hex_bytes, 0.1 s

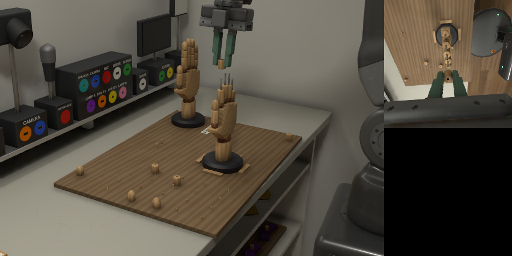R 77 296 1144, -6 99 -12, 88 0 -47, 17. Base. Camera 585, 1 38 93, 100 -3 0

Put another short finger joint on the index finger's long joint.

80B7FF849800800800FFF800800800
